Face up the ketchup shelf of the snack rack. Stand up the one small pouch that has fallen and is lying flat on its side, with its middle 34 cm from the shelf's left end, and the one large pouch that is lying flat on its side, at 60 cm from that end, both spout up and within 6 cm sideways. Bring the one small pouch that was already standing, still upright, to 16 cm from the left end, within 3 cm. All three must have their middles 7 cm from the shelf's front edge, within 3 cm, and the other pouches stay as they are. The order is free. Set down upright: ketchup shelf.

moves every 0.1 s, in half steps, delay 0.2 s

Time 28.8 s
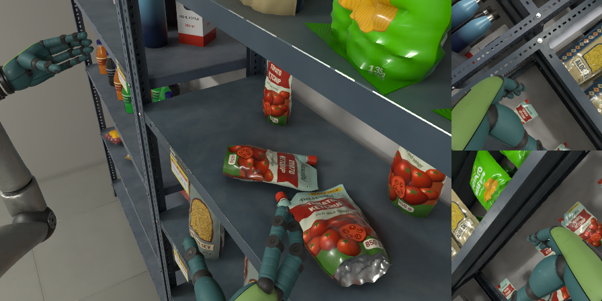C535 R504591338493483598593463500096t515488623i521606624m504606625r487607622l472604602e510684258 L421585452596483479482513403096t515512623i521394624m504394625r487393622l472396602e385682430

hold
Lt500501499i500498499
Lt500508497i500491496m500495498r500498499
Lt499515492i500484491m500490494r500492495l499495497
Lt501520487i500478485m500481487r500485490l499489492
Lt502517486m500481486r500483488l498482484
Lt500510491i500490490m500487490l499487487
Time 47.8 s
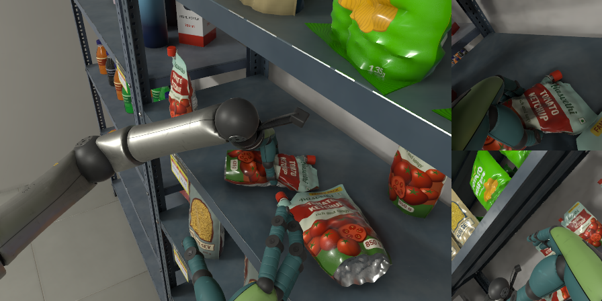C535 R504591338493483598593463500096t515488623i521606624m504606625r487607622l472604602e510684258 L522641430525597497489500401049t518485625i520422625m504422625r488420621l473412609e432631425

Lt498492499i500507500m500505500r500509500
Lt498494499i501505500r500508500
Lt498495500m500503500r500501500l500498499
Lt498495500i501504500r500502499
L500502498t498495500i500503500m500502500
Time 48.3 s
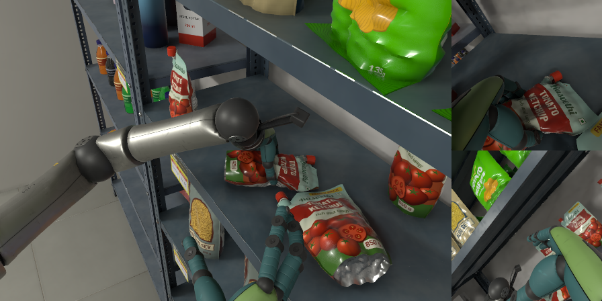C535 R504591338493483598593463500096t515488623i521606624m504606625r487607622l472604602e510684258 L522641430525597498489500401046t517487624i521425625m504427625r488427622l473412610e432631425

L498490500500498498500t498495500r500501500
L496474501499498494500m500502500
L492462501498496488500t498494500i500503500r500501500
L486458504500494482500m500502499
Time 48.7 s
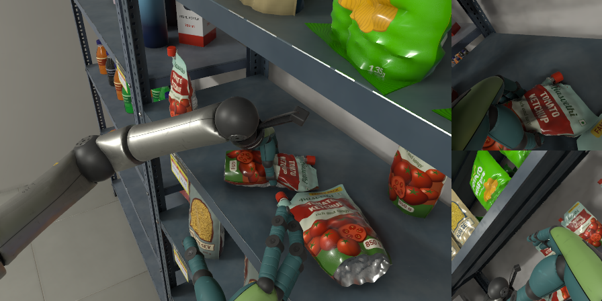C535 R504591338493483598593463500096t515488623i521606624m504606625r487607622l472604602e510684258 L522640430526597498490500400052t517492625i521424626m504427626r488425622l473412610e432631425

L483464506499490476500t499491499i500503499
L479470507498488472500t499489499i500504499m500503499
L477472507498490470500
L477474507498490468500
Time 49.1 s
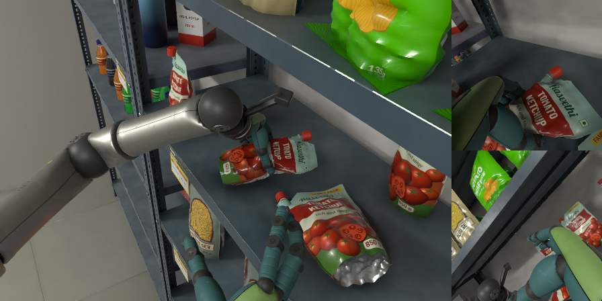C535 R504591338493483598593463500096t515488623i521606624m504606625r487607622l472604602e510684258 L520632431541591499496501400052t516493625i521425625m504427626r487425622l473412610e429630427

L477476507500488468500t500492500i500502500e460512520
L477474507502488467500t500493500e462508517
L477474507502488467500m500502500
L479476507502488467500t500493500
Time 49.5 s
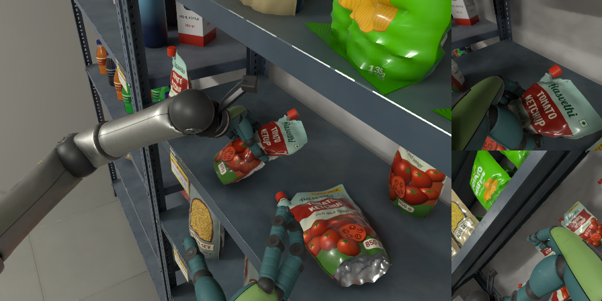C535 R504591338493483598593463500096t515488623i521606624m504606625r487607622l472604602e510684258 L516627432562578504505501400051t515492624i521426625m504427626r487425622l473412610e420634432

L478478505502488469500i500502500r500501499
L478480505502488469500t500493500
L479482507504488467500
L481482507506488467500r501500500
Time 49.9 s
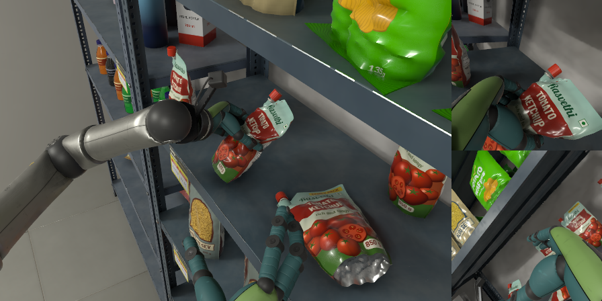C535 R504591338493483598593463500096t515488623i521606624m504606625r487607622l472604602e510684258 L511621434579560512514501401052t515493624i521425625m504427626r487424622l473412610e413637435

L479484507506488469500t500493500
L480486505506488469500e475512507
L481488507508488469500e476510505
L481490507508488469500
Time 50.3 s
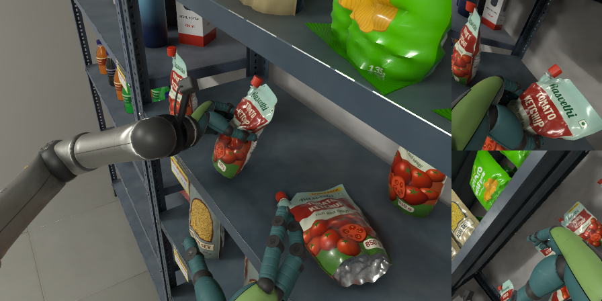C535 R504591338493483598593463500096t515488623i521606624m504606625r487607622l472604602e510684258 L507617436590539522524500403053t514493624i520425625m504426626r488423622l473412610e408641437

L481492507508488469500
L482494504510488468500
L483496506510488470500
L483498506512488470500
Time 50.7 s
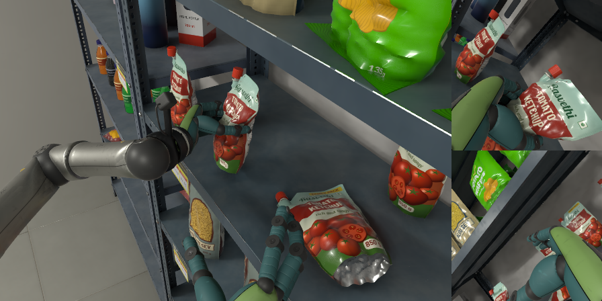C535 R504591338493483598593463500096t515488623i521606624m504606625r487607622l472604602e510684258 L503614438594514532533500405053t514493624i520425625m504426626r488423622l473412609e403645438

L485498506512488470500e499536496
L486500504510490472500e505544493
L486502504509490475500e505544493
L487502506509490477500e505542491
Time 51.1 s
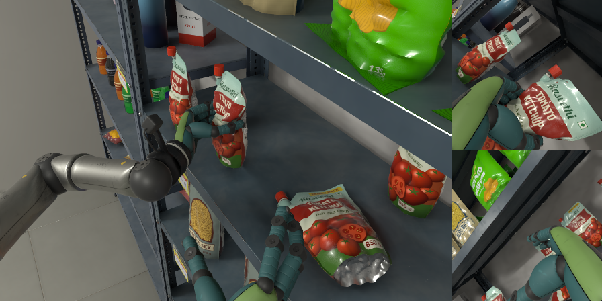C535 R504591338493483598593463500096t515488623i521606624m504606625r487607622l472604602e510684258 L500613439591490541541501409053t514493624i520425625m504426626r488423622l473412609e402651437

L491502505509492481500e505536491
L492502503508494485500e505530493
L494500503506494487500i501501500e505524493
L494500503505496489500e505520493
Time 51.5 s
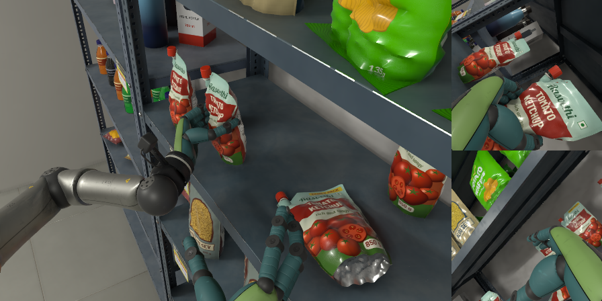C535 R504591338493483598593463500096t515488623i521606624m504606625r487607622l472604602e510684258 L497613441585473545547500412053t514493624i520425625m504427626r488423622l473412609e403660436

L498500500503498494500
Li500502500
hold
hold
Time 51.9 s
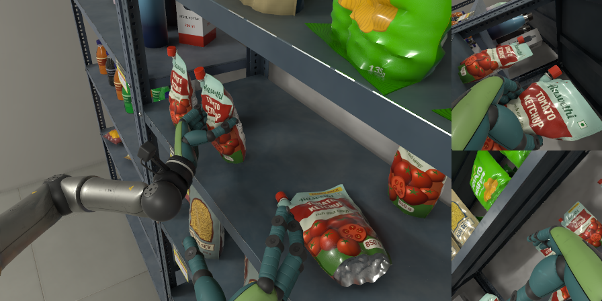C535 R504591338493483598593463500096t515488623i521606624m504606625r487607622l472604602e510684258 L496613441582466546549500413053t514493624i521425626m504427626r488423622l473412609e403664435

hold
hold
L494508503497502506500e490510499
L491518505496504513500e482518498
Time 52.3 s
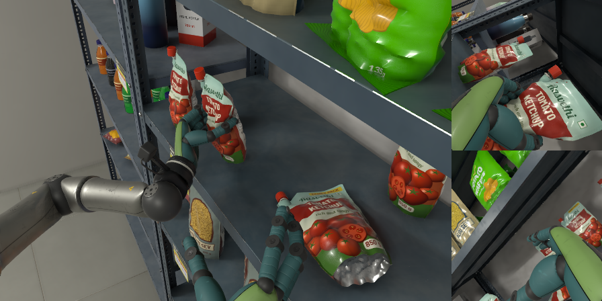C535 R504591338493483598593463500096t515488623i521606624m504606625r487607622l472604602e510684258 L496613441582466546549500413053t514493624i521425626m504427626r488423622l473412609e403664435

L493522505498504512500e480520499
L494522503497502510500e486518498
L498520502e491518495
L498514500e495516495
